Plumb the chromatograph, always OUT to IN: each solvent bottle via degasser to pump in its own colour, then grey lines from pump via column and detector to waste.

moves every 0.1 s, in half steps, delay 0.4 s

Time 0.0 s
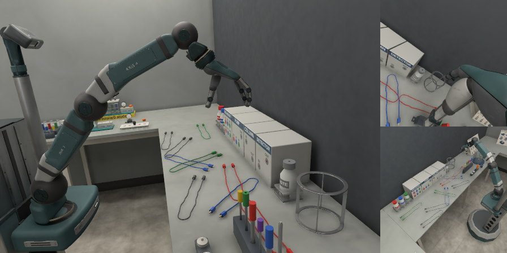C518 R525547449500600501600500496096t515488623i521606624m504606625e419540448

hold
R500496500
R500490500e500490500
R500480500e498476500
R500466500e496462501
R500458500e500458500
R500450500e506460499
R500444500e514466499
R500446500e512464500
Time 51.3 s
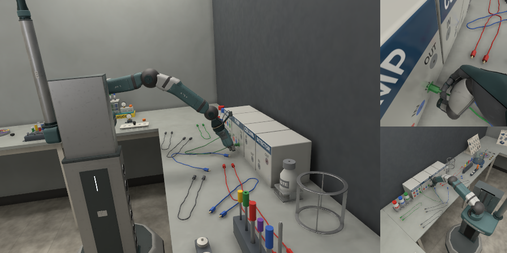C518 R546640584540572558514557419000t516538606i519551608m506545563e445538583

Rt501502499i500500498m500500502
Rt501494500i499510499m500499507
Rt501490502i498514500m500499510
Rt500490502i498513500m500499508
Rt500495500i499506500m500500505
Ri500502500
hold
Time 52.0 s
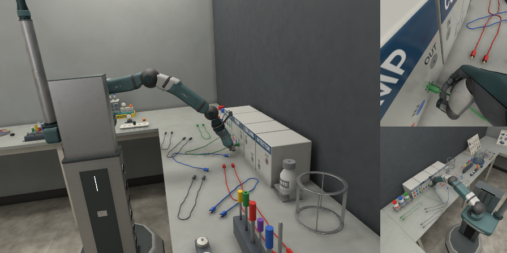C518 R546640584539572558514557419001t517535606i519557607m506544567e445538583

R497494496m500500501
R488486488500502500500
R478476482500504500500
R468470480500504500500
R460466481500504500500
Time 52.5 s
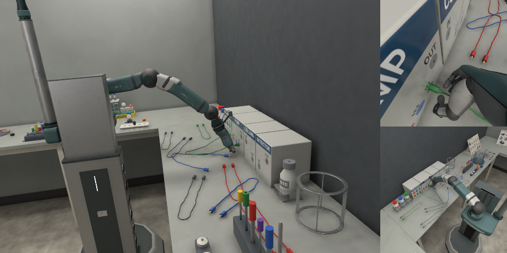C518 R546639584539572558513557419012t517528606i518566607m506544574e445537583

R446464486
R443464490500502502500
R452472493500502502500
R469482496
R486492499
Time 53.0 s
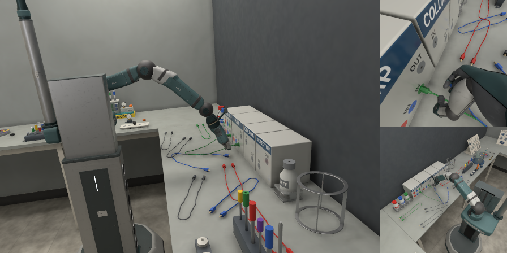C518 R537632579542571556511557419012t517528606i518566607m506544574e440523581

hold
hold
R500492500
R500486500
R500488500
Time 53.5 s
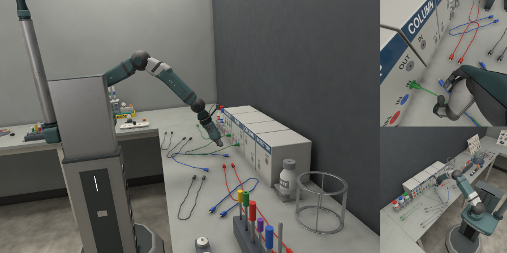C518 R530627578542572556510558419012t517528606i518566607m506544574e437515580

hold
R500500500
hold
hold
B493500500
B481500500
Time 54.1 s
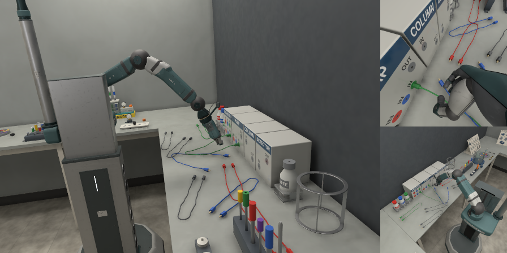C518 R530625578542572556510558419012t517528606i518566607m506544574e436514580

B466500499
R501500494 B454500498
B445500498
B439500499
B436500499
B435500499
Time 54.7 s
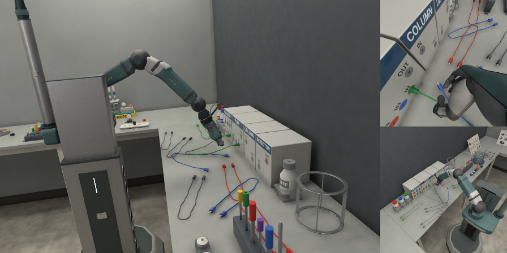C518 R531625570541572556510557419012t517528606i518566607m506544574e438514568

B439500499
B446500500
B456500500
B468500500
B482500500
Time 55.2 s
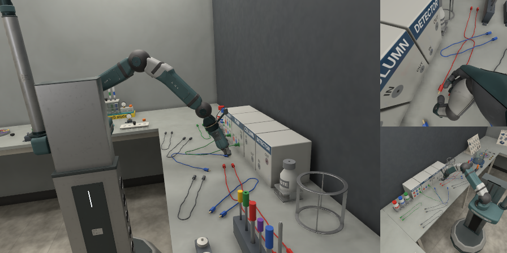C518 R537625537541572556510558419012t517528606i518566607m506544574e443514536

hold
hold
hold
hold
hold
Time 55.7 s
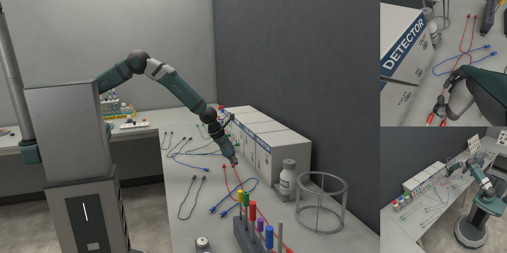C518 R540625519542572556510558419012t517528606i518566607m506544574e446514522

R497500507496492499500t500498500i500502500 B500500500
R496502513493482497500
R495502517489474496500
R492504520485468495500
R492504522484464493500
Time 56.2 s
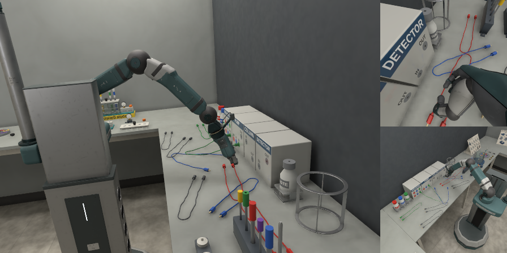C518 R540625520541572556510557419012t517528606i518566607m506544574e446514522

R490504524482464493500
R492502524482464493500
R492502524482466493500
R492502524482466493500
R490504524482466493500
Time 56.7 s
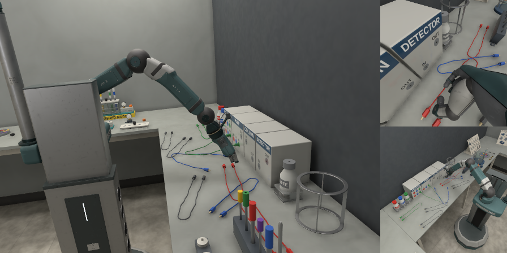C518 R537627525530577557534547419015t518526606i518568608m506544574e445513524

R490504524483466495500
R492504524483466495500
R492504524480466494500
R491504526480466494500
R491502526480466494500
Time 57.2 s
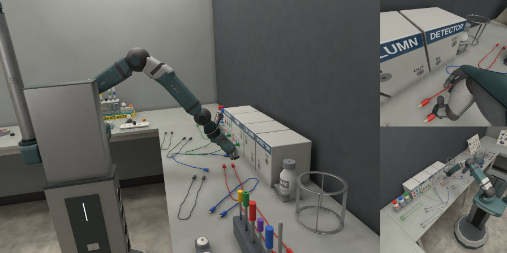C518 R535628531517584551562531428015t518526606i518568608m506544574e445512526

R491502526480466494500
R490504524480466492500
R491504526480468492500
R493504526480468492500
R495504527480468492500
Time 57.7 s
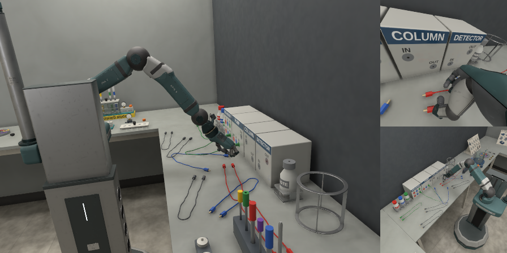C518 R532629536508592540583516446015t518526606i518568608m506544574e444511529

R495504525478468492500
R495504527478468494500
R499504529478468492500
R501506526478468492500
R501506526478468492500
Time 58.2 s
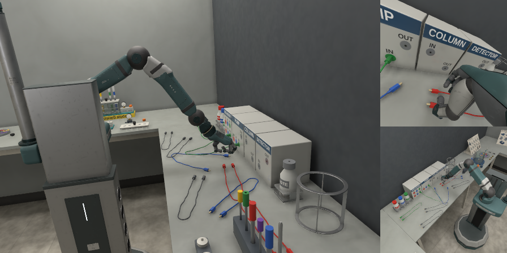C518 R530630542505597524596502471015t518526606i518568608m506544574e444510533

R501506528478468492500
R504506530478470490500
R506508529478470490500
R505508528478470490500
R505506528478470490500
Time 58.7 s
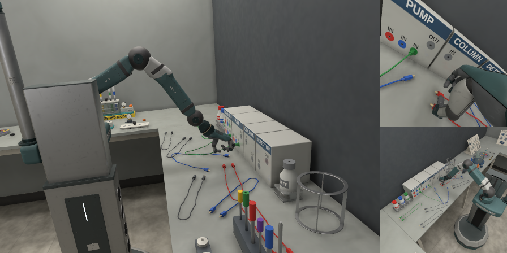C518 R530632548508600506600492501015t518526606i518568608m506544574e444512537

R505506528477470488500
R504508530475470488500
R503508528475470488500
R505508528475470488500
R505508528475472488500
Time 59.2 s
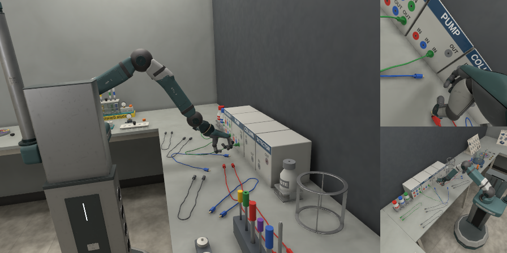C518 R532633554518598489594486530015t518526606i518568608m506544574e445514541

R505508528477472488500
R503508528475472488500
R503508528475472486500
R505508526475472486500
R503510526475474486500
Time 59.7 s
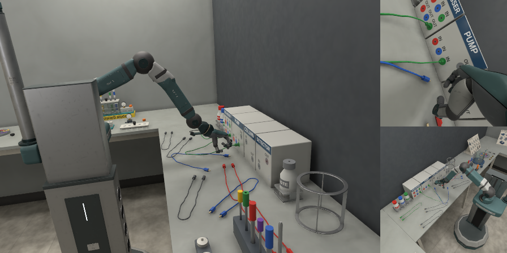C518 R534635561532591475581487557015t518526606i518568608m506544574e446517545

R503510526475474486500
R505508526477476486500
R504506522482480489500
R503506514486486492500
R499502506
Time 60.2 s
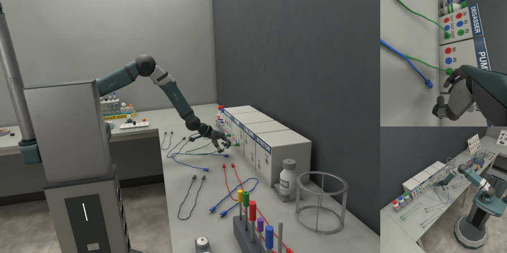C518 R535637567550580466563494577015t518526606i518568608m506544574e447521549

R498500502498498498500
hold
hold
R500518500
R500532500
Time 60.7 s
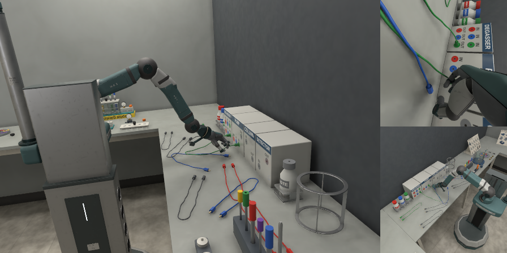C518 R536638571560571463552500585015t518526606i518568608m506544574e447523551

R500536500
R500530500
R498528500
R498524500
R500516500i500499500
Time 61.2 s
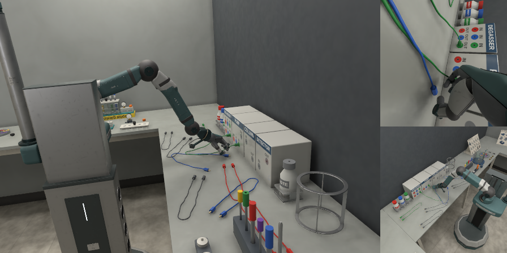C518 R537643571560571463552500585015t518526606i518568608m506544574e449527552

Ri499499500
hold
Rt500505500i500495500
hold
R500500500i501495500
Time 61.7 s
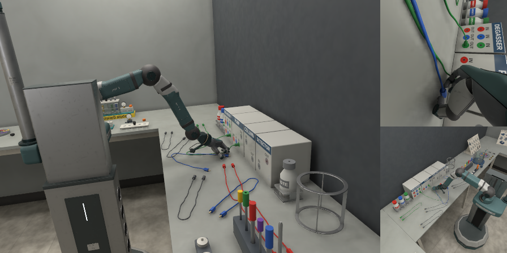C518 R536648571560571463552500585015t517526606i517567608m506544574e450531552

Ri501495500
Rt501501500i501495500
Rt500502500i500495500
Rt500499500i500499500
Rt501509496i502491495m500500498
Rt502519490i504483489m500500497
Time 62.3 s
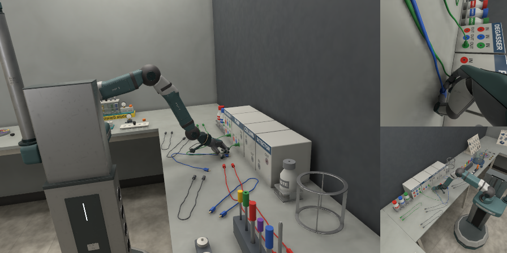C518 R536648571560571463552500585006t517531606i518561608m506544574e450531552

Rt503521488i504481487m500500497
Ri504482488m500500497
Rt501515492i503485491m500500497
Rt500511495i502488494m500500497
Rt501512494i503486493m500500497
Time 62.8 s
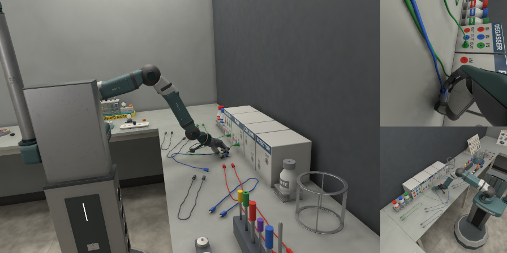C518 R536648571560571463552500585002t518534605i518558607m507544572e450531552

Rt500510495i502488494m500500497
R502498500t501514493i503485492m500500497
R502482500t502517491i504483489m500500497
R502462500t501514493i503486492m500500497
R500448498t501511495i503488494m500501498
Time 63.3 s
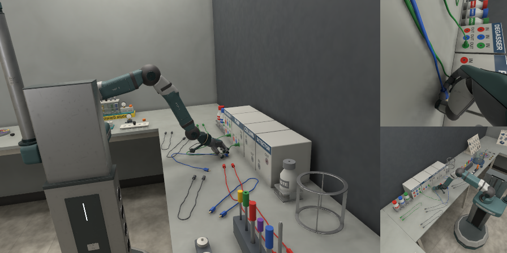C518 R536648571560571463552500585001t518535605i518558608m507544567e450531552

R499442494
R502432491500502500500i500488493m500501499
R504426487
R502436487500502500500i493491495
R502454489
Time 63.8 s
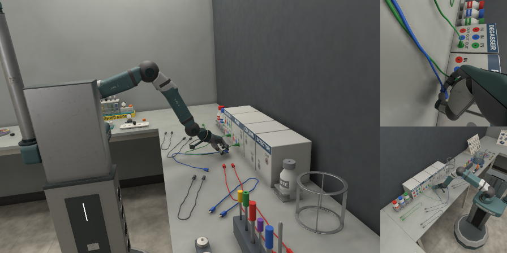C518 R536640571560571463552500585001t518534606i524557608m507544563e447523551

R501478494i496489493
Rt501511494i502487492
hold
R500500500500500500500
hold
